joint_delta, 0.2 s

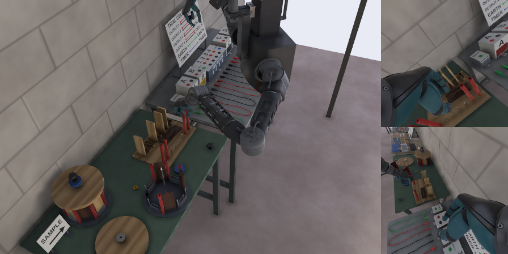R joints 75 100 -27 130 129 -102 48, 252 -320 496, -38 28 -88, 92 6 -38, 13, tips 15 27 125, 15 66 126, 6 43 74, -10 40 66. L joints 64 53 -71 128 61 -64 26, 442 81 218, 0 0 -100, -68 74 0, 26, tips 15 -26 124, 24 -67 125, 6 -67 125, -10 -40 66. Torso joints 385. Base. Camera 670 1364 1434, -14 -69 -71, -97 25 -6

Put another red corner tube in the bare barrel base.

R500501499500501501500500t500500500i500500500m500500499r500500500 L485420469457481517451499t500500500i499500500m499501500r500500500
